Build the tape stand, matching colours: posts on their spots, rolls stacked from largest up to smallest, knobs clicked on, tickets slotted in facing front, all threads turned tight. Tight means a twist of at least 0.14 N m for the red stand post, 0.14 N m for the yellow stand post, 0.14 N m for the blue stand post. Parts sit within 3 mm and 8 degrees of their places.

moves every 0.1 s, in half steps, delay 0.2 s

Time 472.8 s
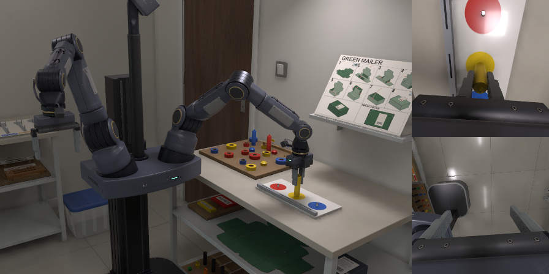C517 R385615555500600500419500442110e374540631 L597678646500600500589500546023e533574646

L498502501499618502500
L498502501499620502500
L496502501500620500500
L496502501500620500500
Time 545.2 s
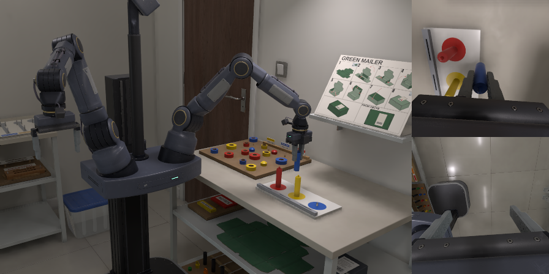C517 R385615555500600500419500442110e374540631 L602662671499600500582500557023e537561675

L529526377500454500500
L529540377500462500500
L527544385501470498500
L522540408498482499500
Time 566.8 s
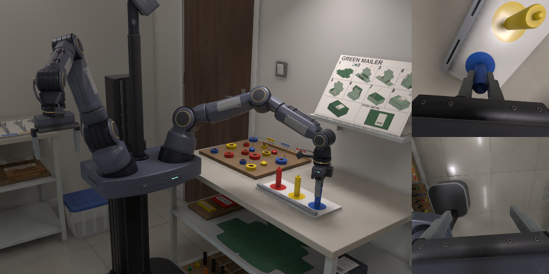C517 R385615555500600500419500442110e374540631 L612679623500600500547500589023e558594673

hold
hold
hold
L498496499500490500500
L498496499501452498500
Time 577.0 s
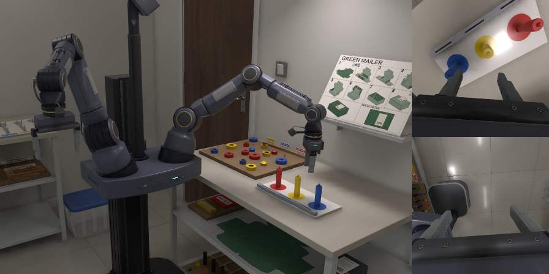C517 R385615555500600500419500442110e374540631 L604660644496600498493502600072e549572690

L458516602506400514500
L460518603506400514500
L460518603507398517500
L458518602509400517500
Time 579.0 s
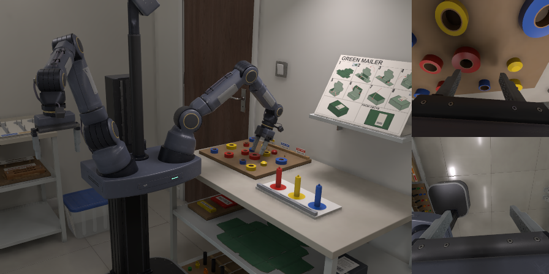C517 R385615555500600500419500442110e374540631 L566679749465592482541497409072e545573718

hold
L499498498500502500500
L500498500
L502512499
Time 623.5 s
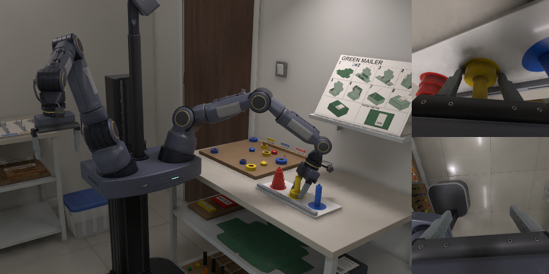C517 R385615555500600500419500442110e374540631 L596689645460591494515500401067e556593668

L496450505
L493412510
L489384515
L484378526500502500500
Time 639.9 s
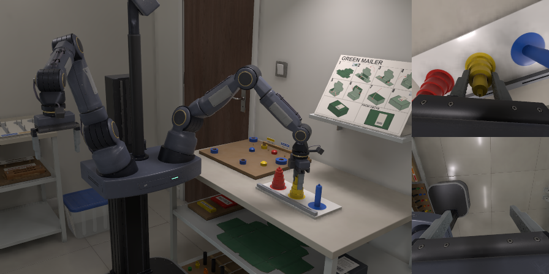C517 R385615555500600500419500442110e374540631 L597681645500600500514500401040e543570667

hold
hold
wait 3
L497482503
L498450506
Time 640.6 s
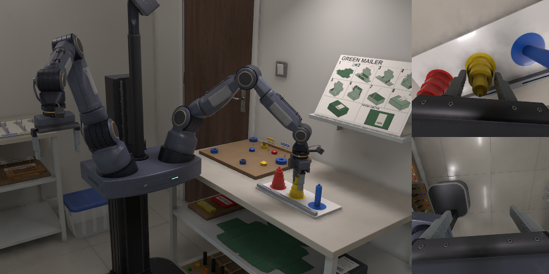C517 R385615555500600500419500442110e374540631 L597681645500600500514500401052e543570667

L498420514
L496406526
L493420550500498500495
L492452581500492500500
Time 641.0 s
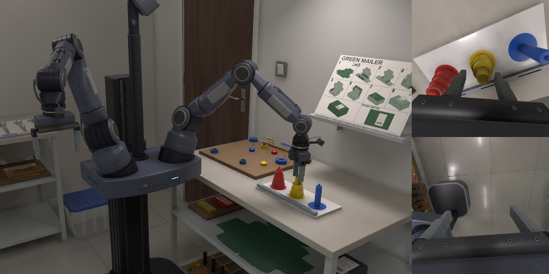C517 R385615555500600500419500442110e374540631 L597670647500600500514500401052e539565670

L490490608500486500500
L487508626500482500500
L486516634500478500500
L485518638500476500500
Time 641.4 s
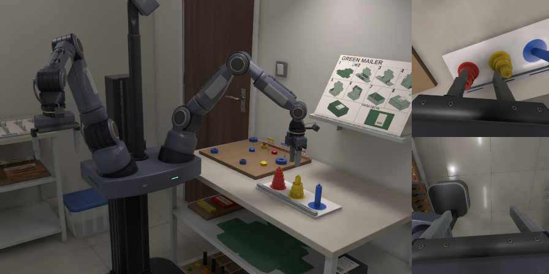C517 R385615555500600500419500442110e374540631 L595662665500600500521500402047e534557680

L485518638500476500500
L486518642500476500500
L487520640500476500500
L485518638500476500500
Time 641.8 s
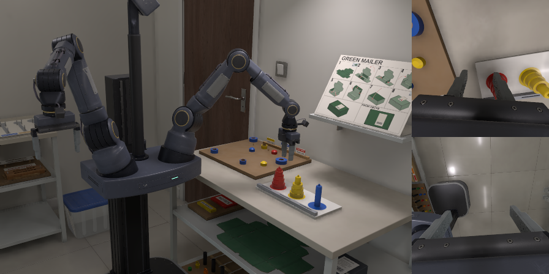C517 R385615555500600500419500442110e374540631 L593666693500600500537500407047e534556690

L485518638502476501500
L485518638502476501500
L486518636500476500500
L485518640500476500500
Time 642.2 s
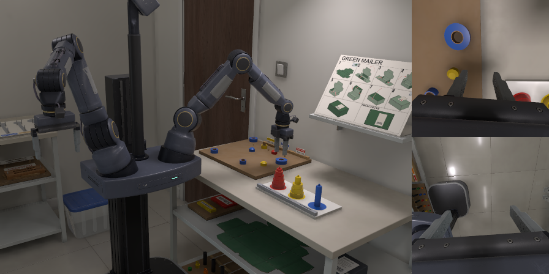C517 R385615555500600500419500442110e374540631 L591670721500600500552500415047e536558699

L486518636500476500500
L486520634500476500500
L486520636500476500500
L485518640501476498500
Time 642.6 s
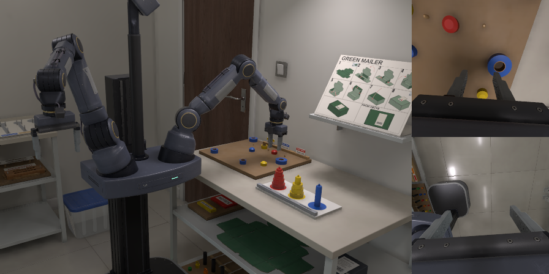C517 R385615555500600500419500442110e374540631 L588674749500600500566500425047e541565709

L484518635501478498500
L485518633502478501500
L487516619502482501500
L490512595
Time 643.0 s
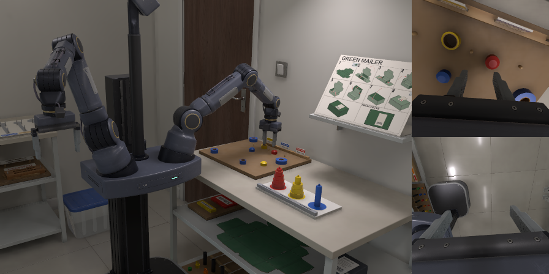C517 R385615555500600500419500442110e374540631 L586678777500600499578499437047e545577723

L492506560501498498500
L496502526
hold
hold
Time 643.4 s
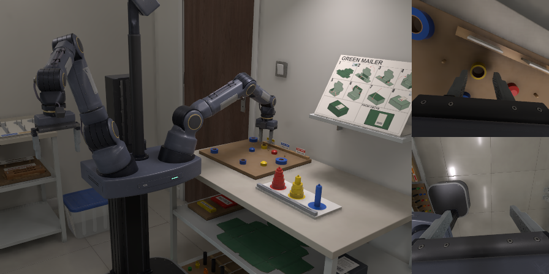C517 R385615555500600500419500442110e374540631 L585680795500600500581500442047e546589735

hold
L498498499
hold
hold
L499498498
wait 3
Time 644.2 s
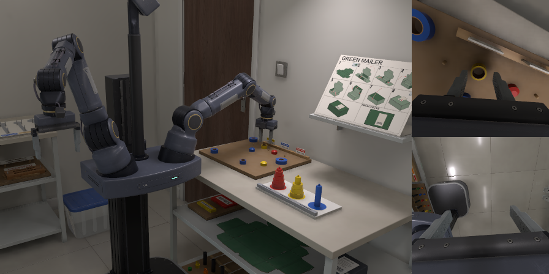C517 R385615555500600500419500442110e374540631 L585680795500600500581500442047e546589735

L494516500
L490532499
L492540498
L496532499500498500477
L498518499
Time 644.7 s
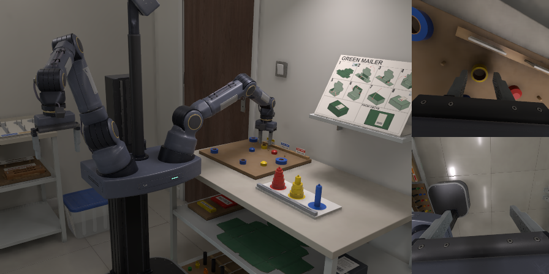C517 R385615555500600500419500442110e374540631 L584684795500600500581500442047e546591736

L498504499500500500500
hold
hold
hold
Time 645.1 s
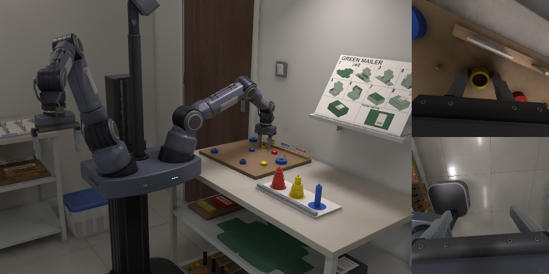C517 R385615555500600500419500442110e374540631 L584688795500600500582500442042e547593736

L498494499
L498470493
L499446483
L503440455500502500490
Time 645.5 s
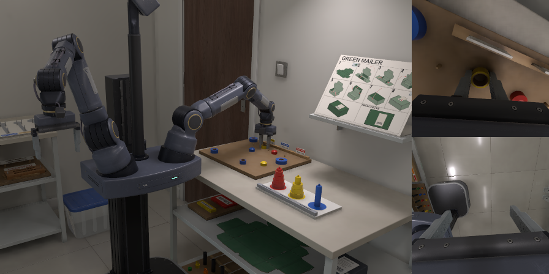C517 R385615555500600500419500442110e374540631 L584688795500600500582500442032e546592736

L506452426500504500500
L510466399500510500500
L511476380500514500500
L512482372500516500500
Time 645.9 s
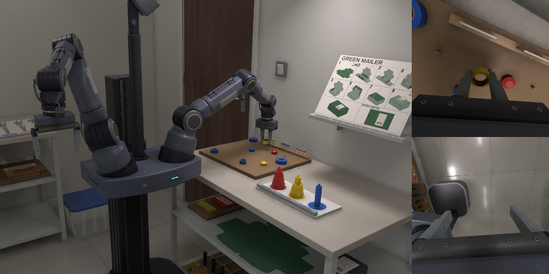C517 R385615555500600500419500442110e374540631 L584678786500600500581500441032e545582729

L512484372500516500500
L512484370500518500500
L512484370499518502500
L510484369499518502500
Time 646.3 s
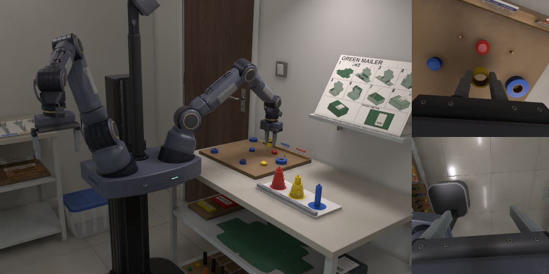C517 R385615555500600500419500442110e374540631 L587674761501600501574500433032e543569715

L510486371498518499500
L512484370498518499500
L511484374500518500500
L512484370500518500500
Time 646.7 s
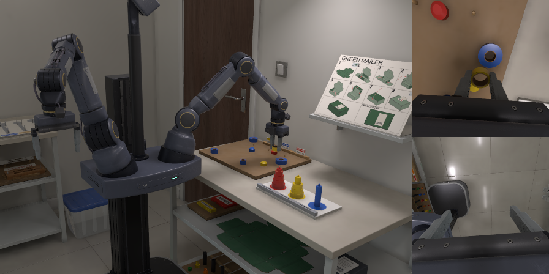C517 R385615555500600500419500442110e374540631 L589671734500600500565500424032e538561704

L511486374500516500500
L512484372498516499500
L512484372498518499500
L512484370500518500500
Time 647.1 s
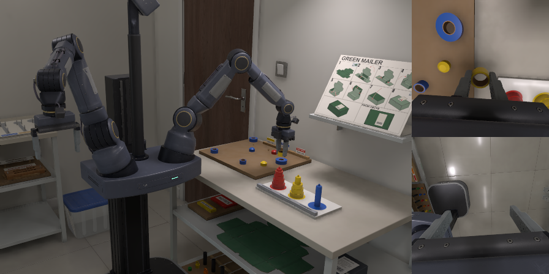C517 R385615555500600500419500442110e374540631 L591668708500600501555500416032e535557695

L512486372500518500500
L512486370500518500500
L512486372498518499500
L511488374498516499500
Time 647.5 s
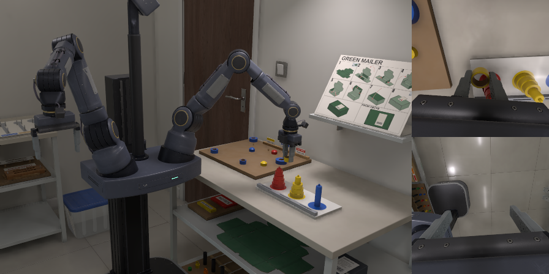C517 R385615555500600500419500442110e374540631 L593666681500600501544500410032e534556686

L511494382500514500500
L509500400500510500500
L506504426
L501502461
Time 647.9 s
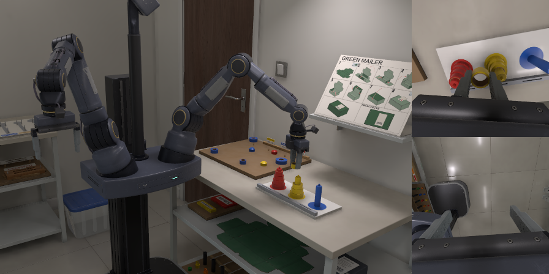C517 R385615555500600500419500442110e374540631 L596664655500600500533500406032e535559675

hold
hold
hold
hold
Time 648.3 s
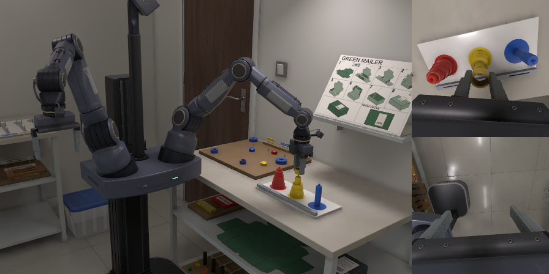C517 R385615555500600500419500442110e374540631 L597664645500600500531500405032e536562670

hold
L499500504
hold
hold
L499498502
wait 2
L499510502
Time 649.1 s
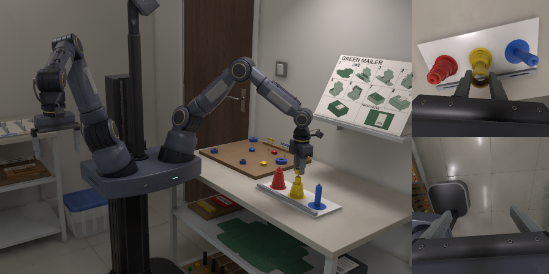C517 R385615555500600500419500442110e374540631 L597664645500600500531500405032e536562670

L498524501
L498532501
L499534502
L499538502
L498538499
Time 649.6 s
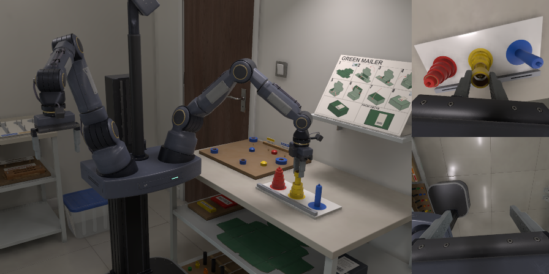C517 R385615555500600500419500442110e374540631 L597669645500600500531500405032e538564669

L498524499
hold
hold
hold
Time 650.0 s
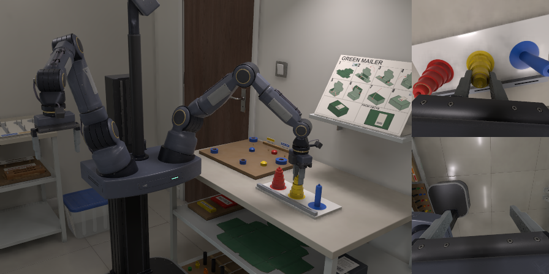C517 R385615555500600500419500442110e374540631 L597676645500600500531500405032e540567667

hold
L498498501500500500512
hold
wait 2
L499494502
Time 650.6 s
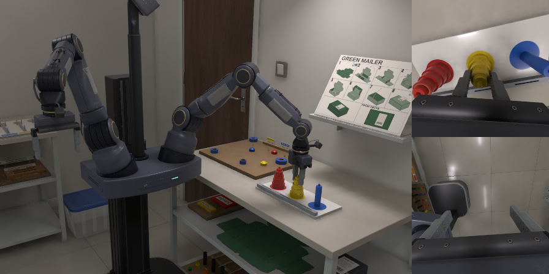C517 R385615555500600500419500442110e374540631 L597676645500600500531500405042e540567667

L498468506
L498438512
L493424529
L488436553500496500528
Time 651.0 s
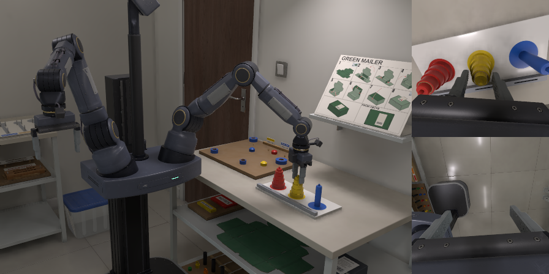C517 R385615555500600500419500442110e374540631 L597672646500600500531500405044e540566668

L483466585500492500500
L481496611500486500500
L481518626499484502500
L483526633497482503500
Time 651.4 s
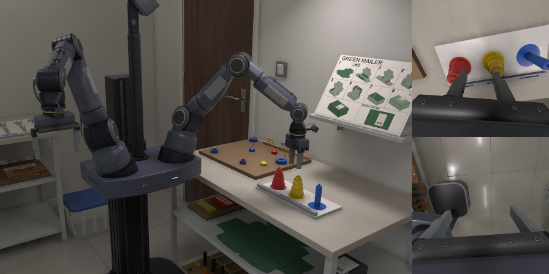C517 R385615555500600500419500442110e374540631 L594662659500600500535500406055e534558676

L485530631496482505500
L488532634495480509500
L496530630492482512500
L501530634490480514500
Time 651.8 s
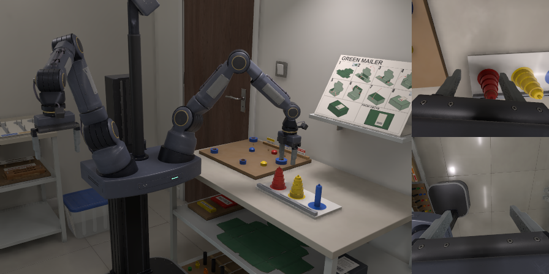C517 R385615555500600500419500442110e374540631 L592667685498600498546499411072e534556687

L506530631486482519500
L509528628482482524500
L513528623479482529500
L515526617478484531500
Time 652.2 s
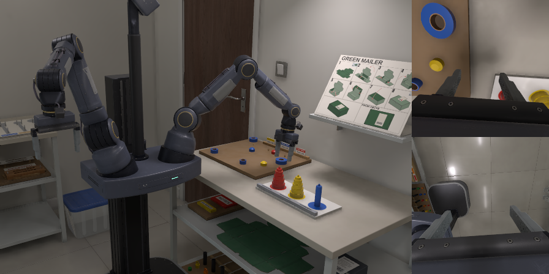C517 R385615555500600500419500442110e374540631 L593674715484598487559498419072e545568701

L512522598482488524500
L509514574490494512500
L506506542497498503500
hold
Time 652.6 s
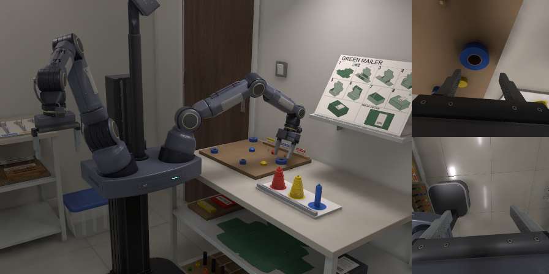C517 R385615555500600500419500442110e374540631 L596679734471592473566499425072e554586712

hold
L498498499
hold
hold
hold
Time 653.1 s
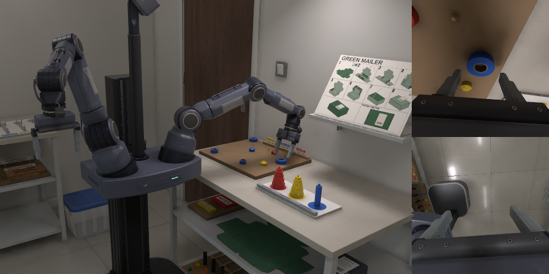C517 R385615555500600500419500442110e374540631 L597680738470591473566499425072e555591716

L499496498
hold
L498498499
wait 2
L496516499
L496534499
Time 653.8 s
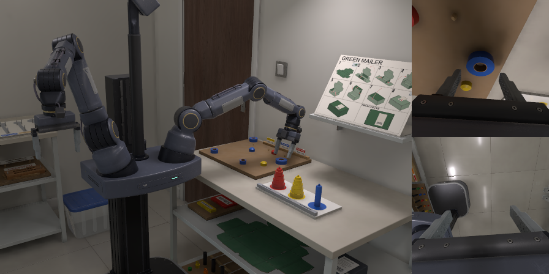C517 R385615555500600500419500442110e374540631 L597679737470591473566500425072e555591716

L496540499
L498532499500500500477
L498518499
hold
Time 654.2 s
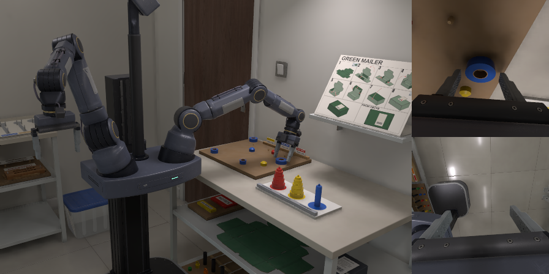C517 R385615555500600500419500442110e374540631 L597686737470591473566500425072e557595717

hold
hold
hold
hold
hold
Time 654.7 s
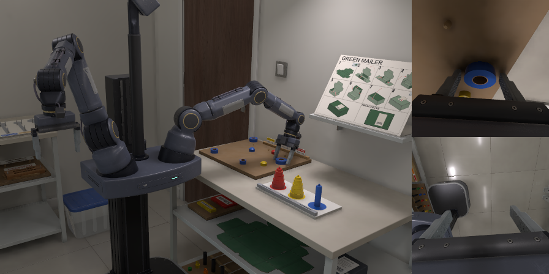C517 R385615555500600500419500442110e374540631 L597688737470591473566500425072e557595717

hold
hold
L496494499
L494470492
L491444481500500500490
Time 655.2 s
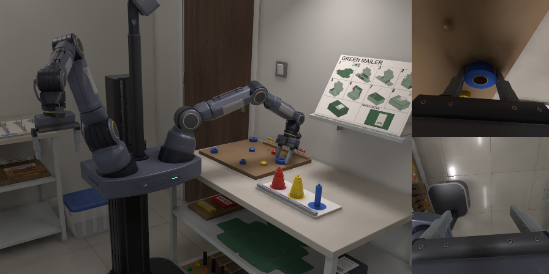C517 R385615555500600500419500442110e374540631 L597688737470591473566500425056e557595717

L482432455500498500500
L472440427500496500500
L465448402502492501500
L462454384500490500500
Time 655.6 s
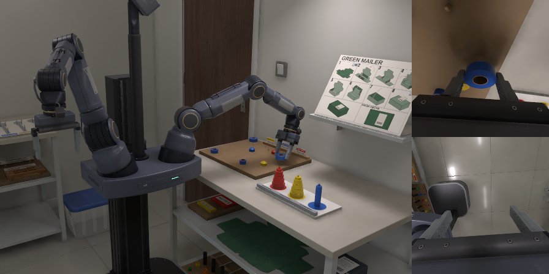C517 R385615555500600500419500442110e374540631 L594678731470591473567500426056e553582711

L463460380500490500500
L468462377500490500500
L477460376500488500500
L485462376500488500500
